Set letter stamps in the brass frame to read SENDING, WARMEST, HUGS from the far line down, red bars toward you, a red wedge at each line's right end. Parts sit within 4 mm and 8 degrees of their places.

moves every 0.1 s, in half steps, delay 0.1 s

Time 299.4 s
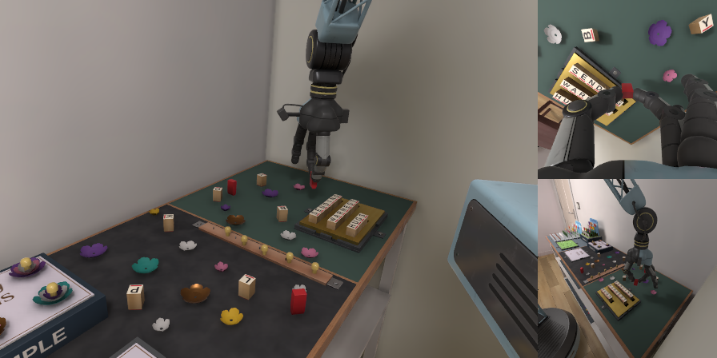C523 R537574448501600500481500598013t500481675i530595676m500517677r470596676e547425365

R559490505491420496500
R555496506493426495500
R547504505495432494500
R535514502495450496500
R516524501498476496500
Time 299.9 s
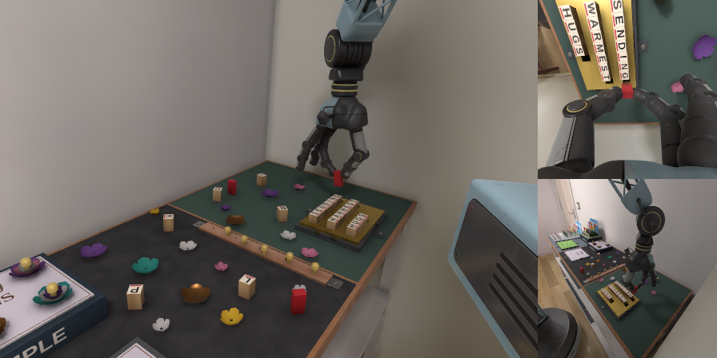C523 R551573449507600496423508563013t500481675i530594676m500517677r470595676e561423370

R505524502
R499514498500500500500
hold
hold
hold
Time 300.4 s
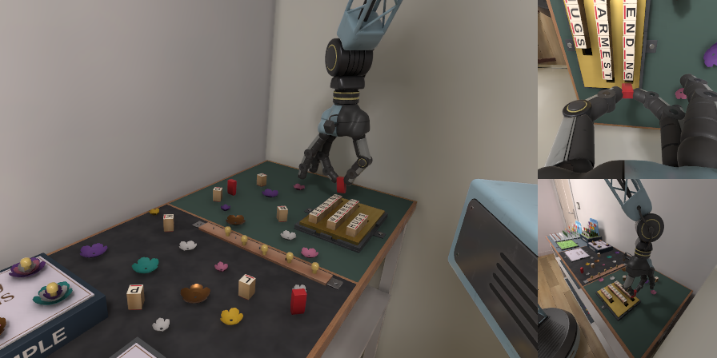C523 R553577449508600496419509559013t500481675i530594676m500517677r470595676e562425372

hold
R499514503498498501500
R499530503496498502500
R499532503
R500520500
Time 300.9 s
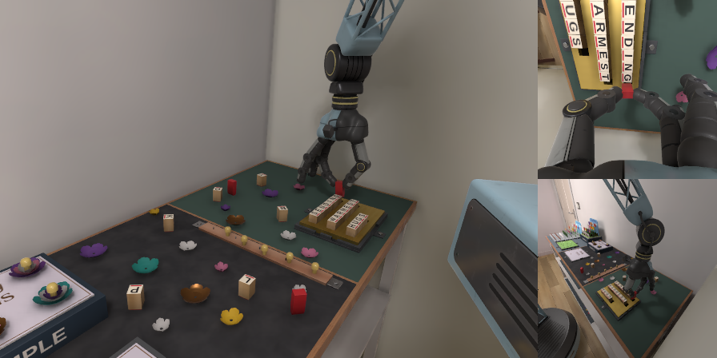C523 R552581450507600494419509558013t500481675i530594676m500517677r470595676e563428374

R498508501
R496506502502500504500
R502506499508500512500
R511506494513500520500
R510504493513500520500
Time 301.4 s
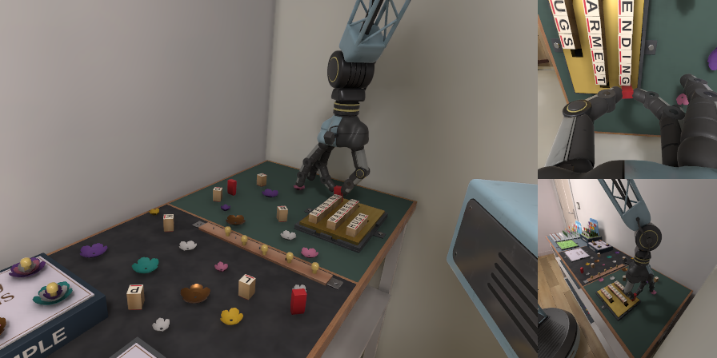C523 R552584450502600498419503558013t500481675i530594676m500518677r470595676e565429376

R507506496509500513500
hold
hold
hold
R500512500
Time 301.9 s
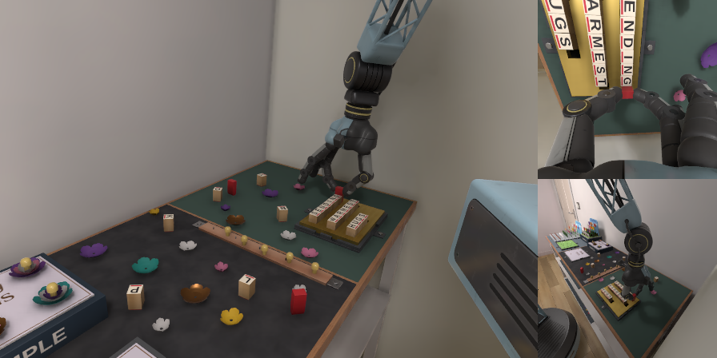C523 R553584449494600503419493558013t500481675i530594676m500518677r470595676e574425376

R502520499
R500524500
R500522500t500517493m500472487
R500524500
R499522498
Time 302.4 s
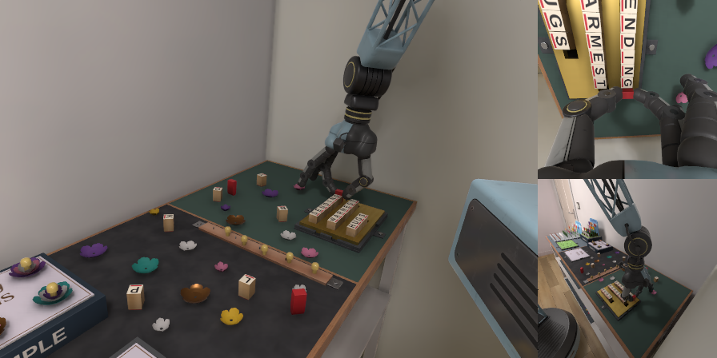C523 R553586449494600503419493558013t500481675i530594676m500518677r470595676e574427377

R499522498t500519493m500471487
Rt500520492m500469486
R499516498m500468485
R499512498t500521491
R499508498
R499506498
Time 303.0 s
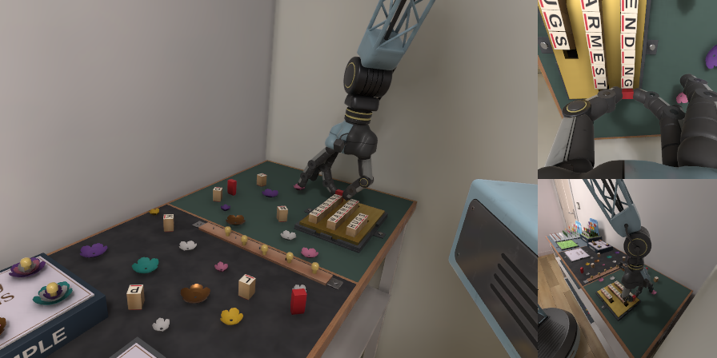C523 R553586449494600504419493558013t500481675i530594676m500517677r470595676e574427377

hold
R500506500
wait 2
Rt500510496m500483494
Rt500501500m500499500
Rt500499500m500501500
hold
Rt500499500
Rm500500499
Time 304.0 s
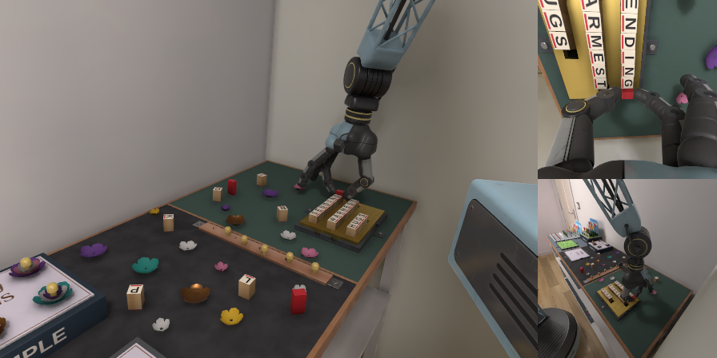C523 R553587449494600503419493558017t500479675i530594676m500519678r470595676e574427377

R499500498t500498500m500502500
hold
Rt500498499
R500500500
R500492500
R500476500i500502499r500502499
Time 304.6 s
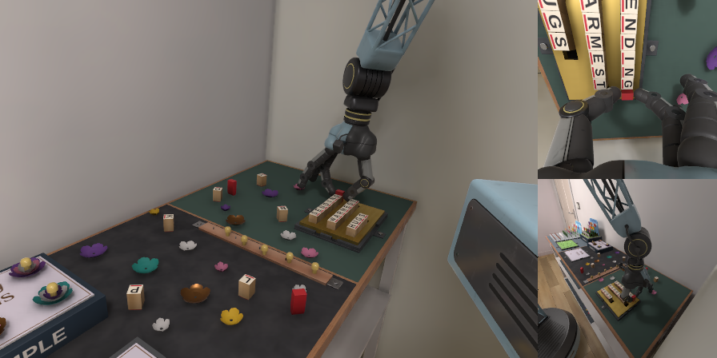C523 R553587449494600503419493558021t500477675i530594676m500521677r470595676e574427377

R497458490500506500500t500499501i500514493m500501500r500513493
R492446475500518500500i500517491m500502500r500517491
R481452447500538500500t500498501i500517490r500517490e461448446
R472466415499558498500t500499501i500516489m500502501r500515490
R466480398499570498500i500514490r500513490
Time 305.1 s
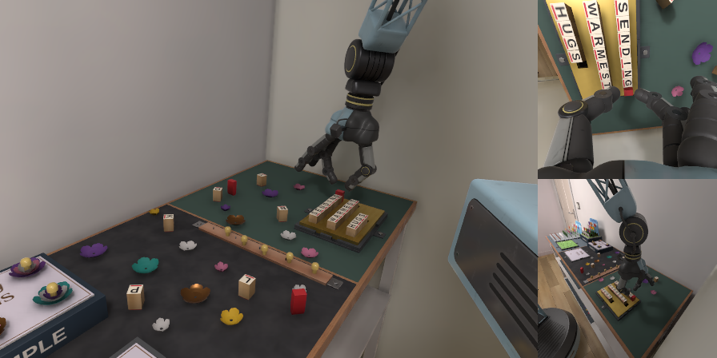C523 R551577443494600504428493569024t500476675i530610668m500522677r470610668e570418369

R465488394499574498500i500510492r500510492
R466494396499572498500r500506495
R466498400499568498500i500502498
R467498402497566499500i500504496
R469498406498564501500
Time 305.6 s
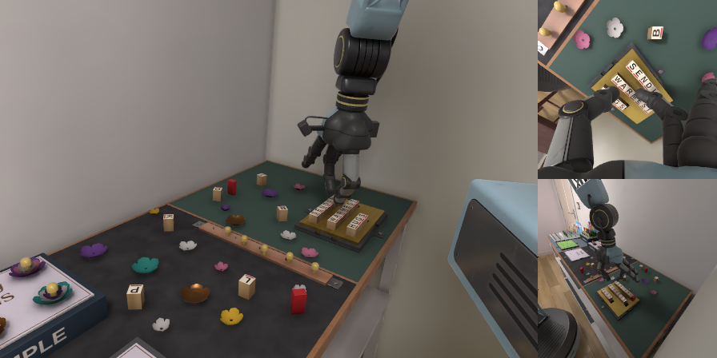C523 R542574416499600507486493599026t500475676i530621660m500524678r470624658e552407350

R470498407497564499500
R468498408499564498500i500503497e434492424
R468500408499562498500e436494420
R470500407499562498500e442496422
R471500409497562499500i500503497e448496421
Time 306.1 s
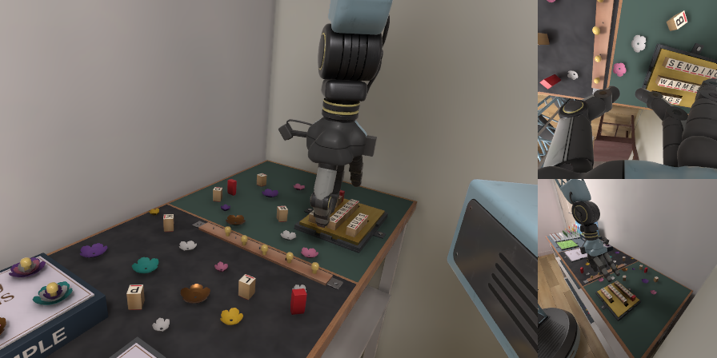C523 R533573391502600506545494589026t500475676i530621661m500524678r470624657e536403330

R469500410498562501500e451498422
R468502408500564500500e453500418
R470502407499564498500i500503497e457502417
R472506411497560499500e462506423
R474512423498552501500i500503497
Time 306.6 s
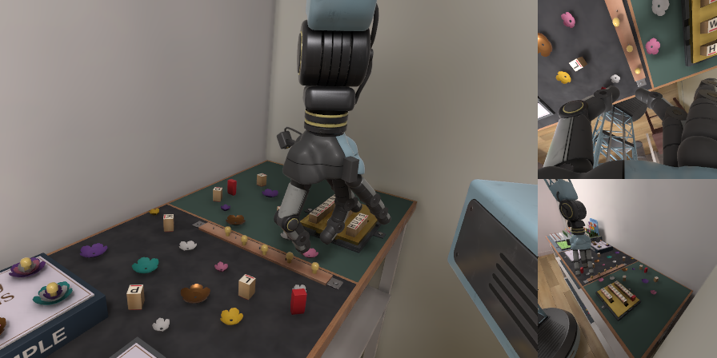C523 R525573366505600503587494548026t500475676i530619662m500524678r470624657e524402309

R482520444500540500500i500503497
R492528471500520500500i500503497
R497526490498506501500
R501514502
hold
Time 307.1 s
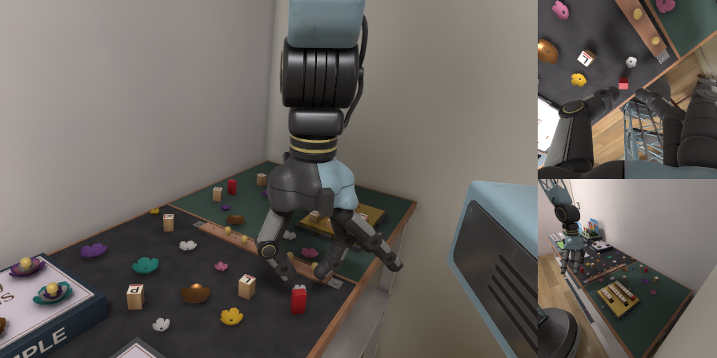C523 R521579354505600502598494520026t500475676i530616665m500524678r470624657e517406301

Ri500506495
hold
hold
R496508497t500499500i500505496
R493518495t500498500i500505496m500501500
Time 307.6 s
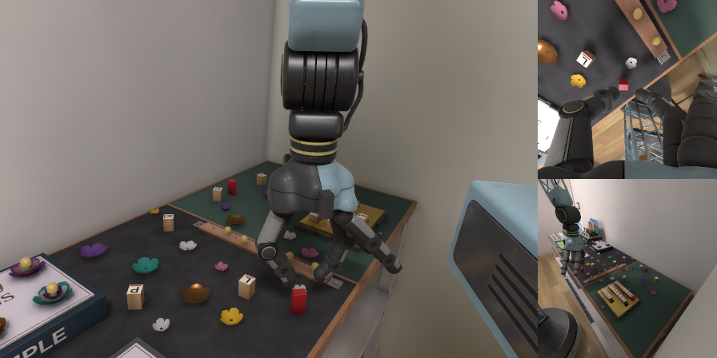C523 R521579354505600501598495520026t500475676i530618663m500524678r470624657e517406302

R494528497i500505496
R496530497i500504496
R500526500i500503497
R502518499
R502508499
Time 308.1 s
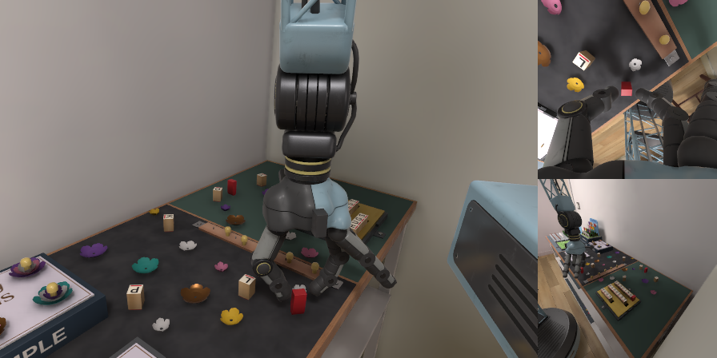C523 R519586353505600501598495520028t500473676i530623658m500525678r470624657e514410307

hold
hold
Rt500502500m500498500
Rt500505500m500494500
hold
Rt500505500m500494500
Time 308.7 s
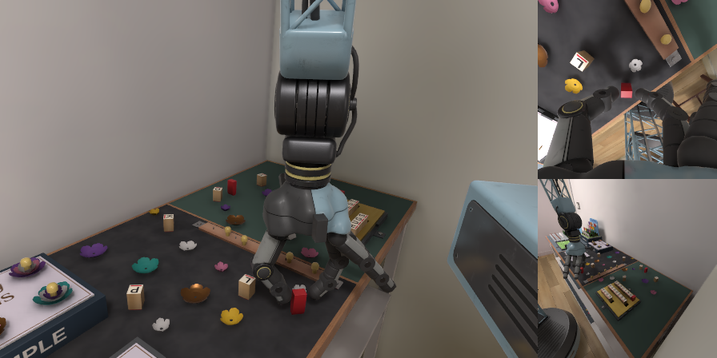C523 R520587353505600501598495520026t500474676i530624657m500523678r470624657e514410309

Rt500505500m500495500
Rt500503499m500495498
Rt500509496i500495504m500484493r500495504
R500500500t500515493i500493506m500475488r500493506
Rt500516494i500493506r500493506
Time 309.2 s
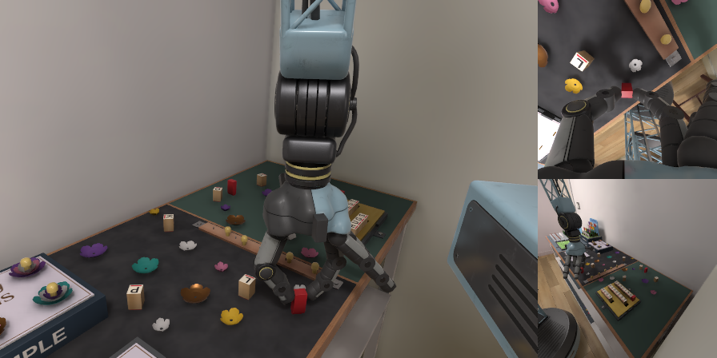C523 R520587353505600501598495520015t500479676i530624658m500517678r470624658e515410309

Rt500516493i500492506m500474488r500492506
Rt500517493i500492506r500492506
Ri500492506m500473487r500492506
Ri500492505r500492505
R500496500i500492505r500492505
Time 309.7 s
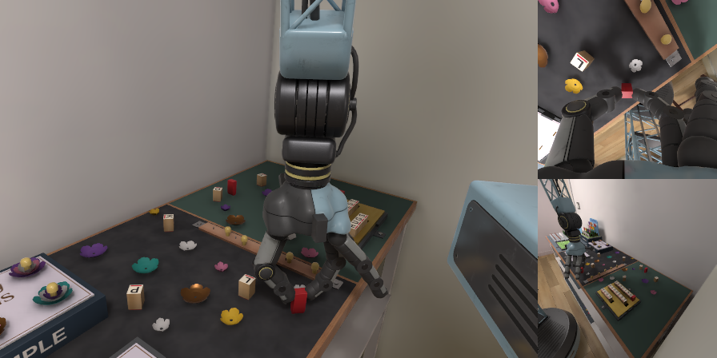C523 R520587353505600501598495520013t500480675i530612667m500517677r470612667e514410309

R500482500i500492505r500492505
R504464503500502500500i500492505r500492504
R515452521500508500500
R530450545499514503500
R546460575500522504500r500495502e525484527
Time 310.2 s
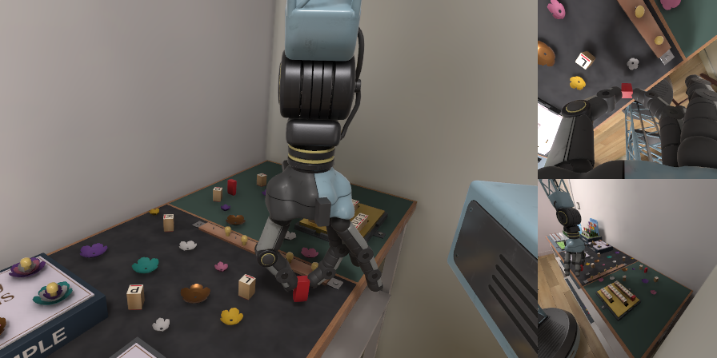C523 R521580355505600501598495518013t500480675i530601674m500516677r470600674e517407304

R561472597500530504500
R566480606500534504500
R569484608499536507500
R570486610501534506500
R570488610503534505500e522520572
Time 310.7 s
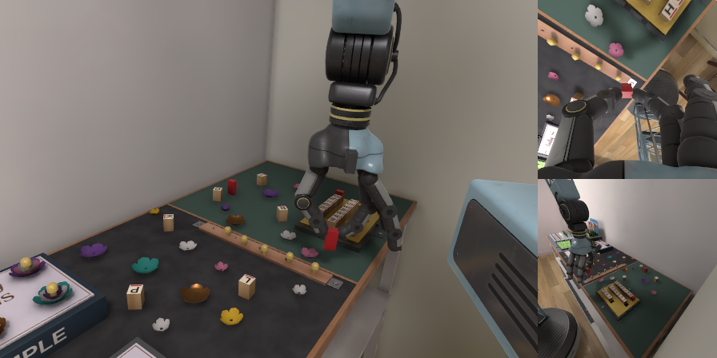C523 R536572379500600500600500491013t500480675i530599675m500516677r470595676e525405318

R568490609503534505500e518524570
R569494608504534507500e522528572
R569498606504534507500
R562502598505532504500
R552510583504528503500
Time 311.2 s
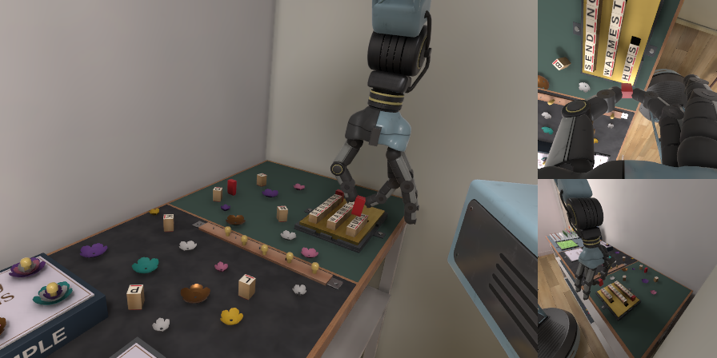C523 R554570406495600502593506463013t500480675i530599675m500516677r470595676e531412338

R542520564504522503500
R525528539504512503500
R510530515
R501520502
hold
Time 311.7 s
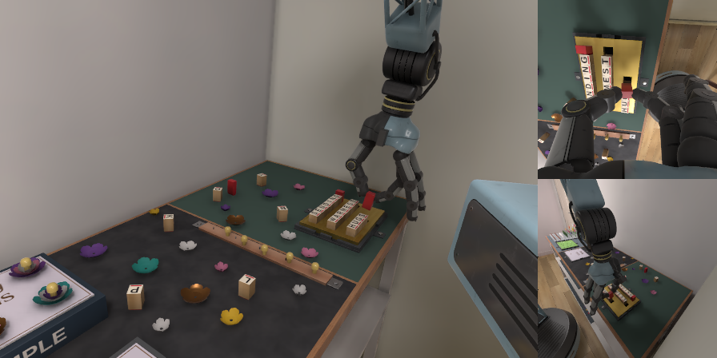C523 R565576423493600505583509446013t500480675i530599675m500516677r470595676e534420351

hold
hold
R500500500500502500500
hold
R500506500
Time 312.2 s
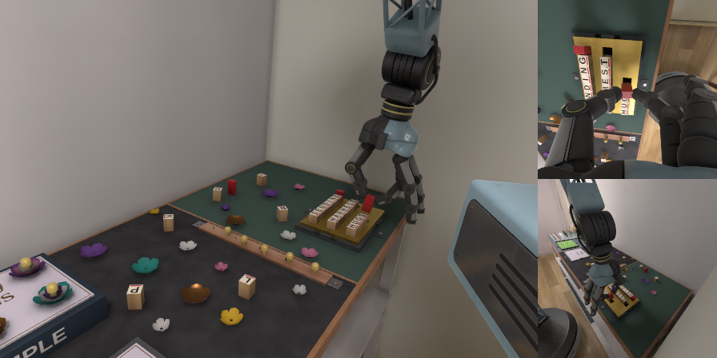C523 R565577423493600506583509445013t500480675i530599675m500516677r470595676e534421352

R498522501
R498528501498500501500e495522516
R500524500
R504514498
R505508497
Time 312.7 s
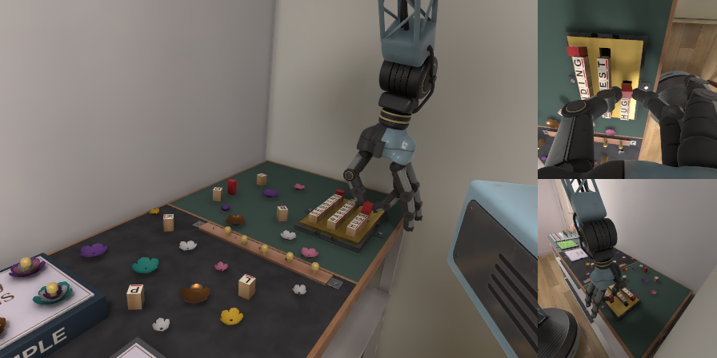C523 R564582423493600505583509445013t500480675i530599675m500516677r470595676e534424354

R502506499497500495500
R493506504489500483500
R489506506487500480500
R492506506489500483500
R499506503494500489500
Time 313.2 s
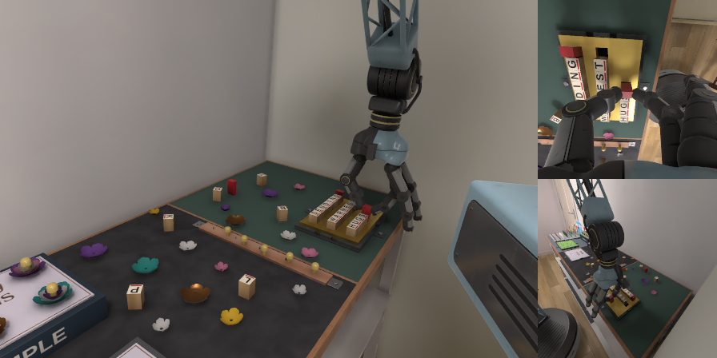C523 R563583424501600499583499445013t500480675i530599675m500517677r470595676e526431353

hold
hold
hold
R500512500
R500520500t500518492m500471486
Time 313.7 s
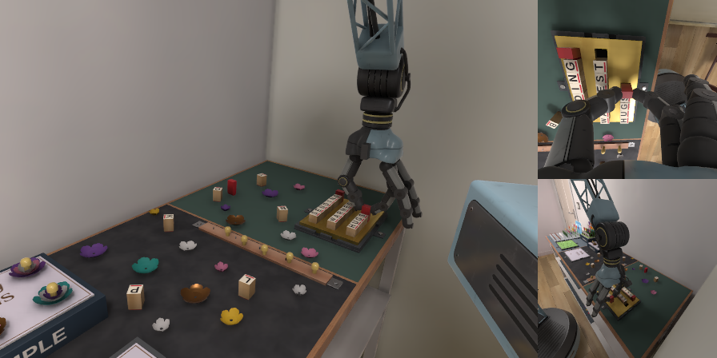C523 R563584424506600497583494445013t500480675i530599675m500517677r470595676e522434352

R502524499
R502522499t500518492m500470485
R502522499t500519492m500469484
R502522499
Rt500521491m500466483
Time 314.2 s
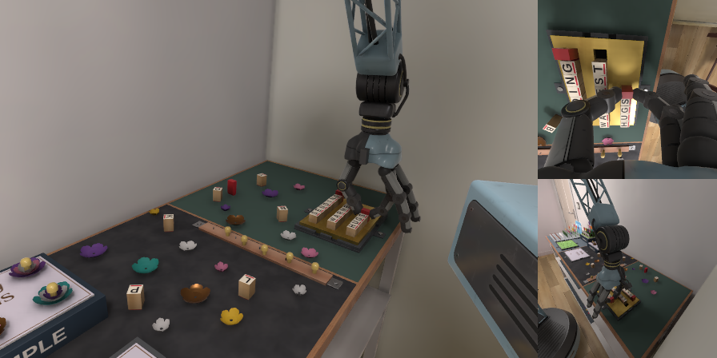C523 R563586424506600497583494445013t500481674i530599675m500517677r470595676e522436353

Rt500522490m500464481
R501514497
R501510497
R502506499
R502504499
R502504499
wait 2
Rt500512496m500480492
Rt500499500m500499500
R502504499m500501500
hold
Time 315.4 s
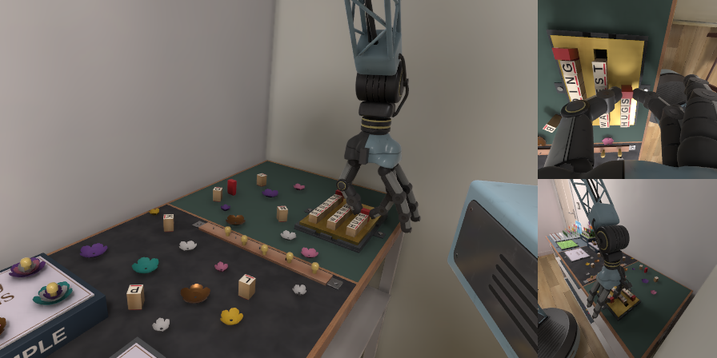C523 R563586424506600497583493445015t500479674i530599675m500518677r470595676e522435353

Rt500500499
Rt500499500m500501500
Rt500498500m500502500
Rt500498500
Rt500498500
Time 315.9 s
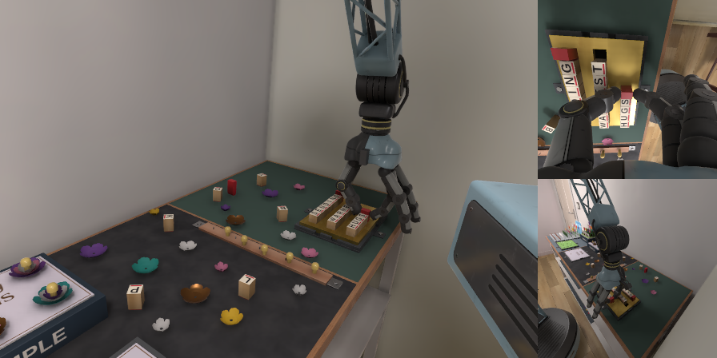C523 R563587424506600497583493445019t500478674i530599675m500520677r470595676e522436353

Rt500498500
R500492500
R500476500
R490462503
R472456512500498500500t500499501i500511493m500502500r500513493e487486475
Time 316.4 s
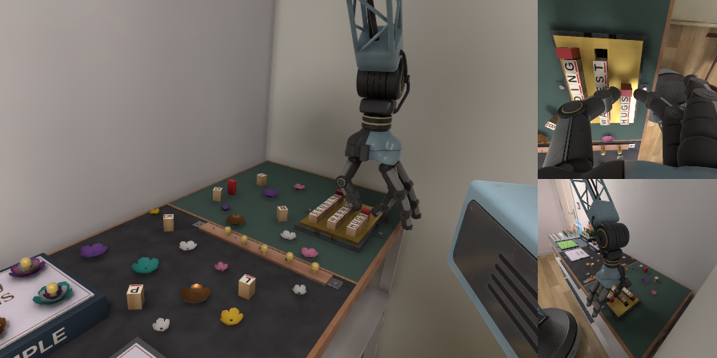C523 R563583424506600497583494445021t500476674i530599675m500520677r470595676e522434352

R447460523498494501500i500518488m500503501r500517491e478498475
R419472535498492501500t500498502i500519487m500503501r500517490e470512477
R402482542500492500500i500515489m500503501r500516489e468522483
R394488543500490500500i500510492r500514490e469528487
R392492544501490502500t500499500e469534493
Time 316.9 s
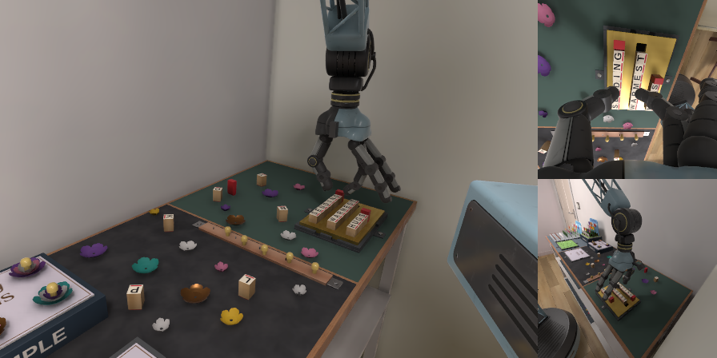C523 R547575431506600497586493449026t500474676i530618662m500523678r470613666e516435347

R393494546501490502500r500506495
R393496546501490502500i500502498
R392496544501490502500
R392498544501490502500r500501499
R392498547501490502500e482554514
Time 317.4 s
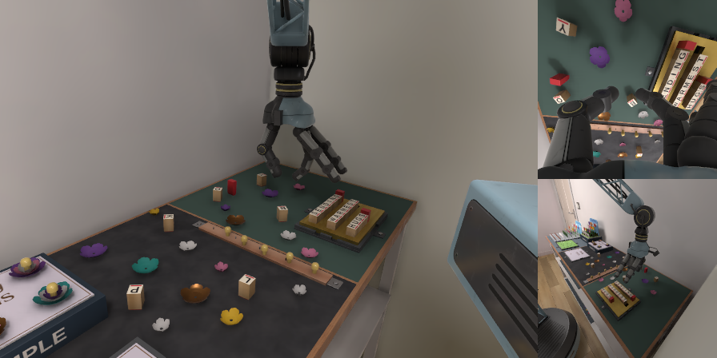C523 R515573445506600497591493458028t500473676i530624657m500524678r470624657e509445346

R395500545502490504500
R402502542502490504500
R417506536502492504500
R431512531501494502500
R453518522501496502500
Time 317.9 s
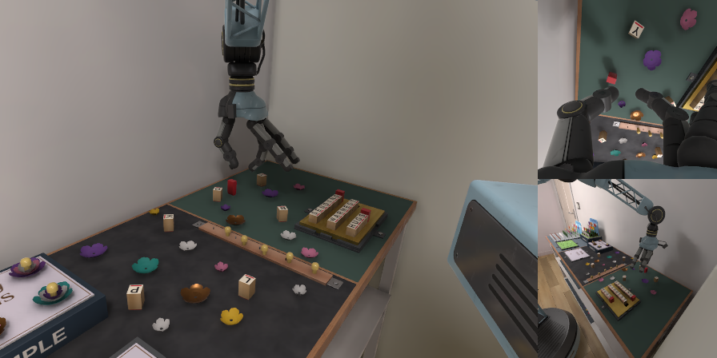C523 R489574456506600498594494466028t500473676i530625657m500524678r470624657e506460352

R479524511
R495522503
R501510502
hold
hold
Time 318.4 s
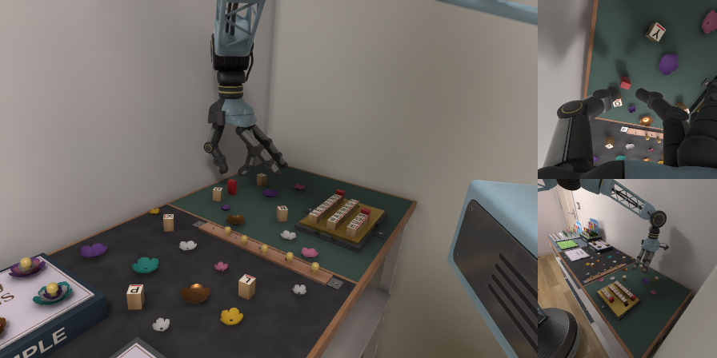C523 R484579459505600498594494467028t500473676i530625657m500524678r470624657e506467355

hold
R500518500t500499500m500502500
R498536501
R498542501e495530503
R501530502t500499500
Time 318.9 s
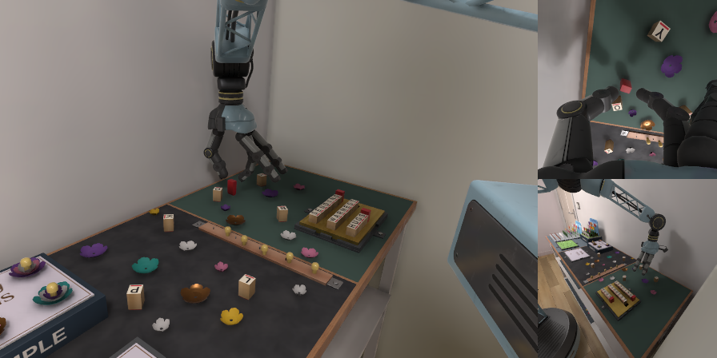C523 R484584459505600498594494467030t500473676i530625657m500526678r470624657e506469356

R502514499
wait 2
R500500500
Rt500501500m500498500
R500500500t500505500m500495500
Rt500508500m500491500
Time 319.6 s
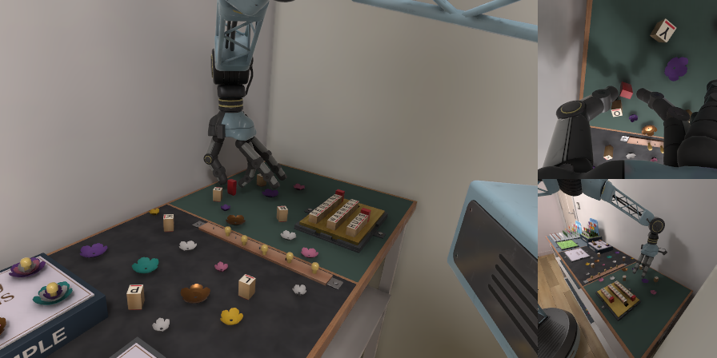C523 R484587459505600498594495467030t500472676i530625657m500526678r470624657e506472356

Rt500505500m500495500
R500500500t500505500m500495500
Rt500501500m500499500
R500500500t500507498i500497503m500488496r500497503
Rt500513495i500494505m500478491r500493506
